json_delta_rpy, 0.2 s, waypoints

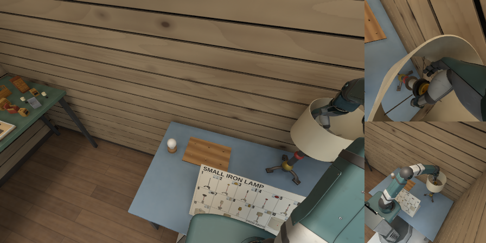R 592 -208 1108, -36 -28 -89, 88 22 -42, 75, tips 15 2 125, 24 92 126, 7 92 125. Base. Camera 12 197 1693, 60 20 -78, 32 -95 0

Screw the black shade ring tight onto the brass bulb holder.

{"arm": {"position": {"x": 0.4, "y": -0.6, "z": 0.9}, "rotation": {"roll": 0.3, "pitch": -0.9, "yaw": -2.5}, "grip": 0.71, "thumb": {"thumb_x": 0.0, "thumb_y": 3.0, "thumb_z": 0.0}, "index": {"index_x": 0.0, "index_y": -4.0, "index_z": 0.0}, "middle": {"middle_x": 0.0, "middle_y": -5.0, "middle_z": 0.0}}}
